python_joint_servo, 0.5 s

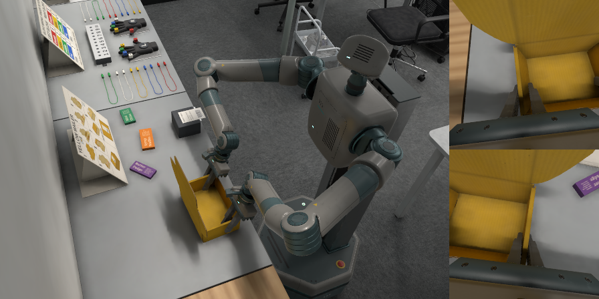R joints 81 35 -107 122 -132 75 -88, 561 -127 18, 39 3 -92, 7 -100 0, 12. L joints 95 26 -120 124 52 -71 113, 553 101 43, 40 1 -91, 7 -100 2, 24. Torso joints 720. Base. Camera 916 845 1427, -27 -60 -75, -93 37 4
right.servo_j([1.415, 0.608, -1.860, 2.129, -2.299, 1.315, -1.530])
right.gripper.move(0.012)
left.servo_j([1.651, 0.455, -2.095, 2.161, 0.911, -1.237, 1.978])
left.gripper.move(0.024)
torso.move(0.720)
base.move(0.000, 0.000, 0.000)

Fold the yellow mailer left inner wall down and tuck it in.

right.servo_j([1.410, 0.604, -1.866, 2.112, -2.289, 1.308, -1.542])
left.servo_j([1.651, 0.445, -2.105, 2.134, 0.954, -1.226, 1.946])
left.gripper.move(0.014)
torso.move(0.717)
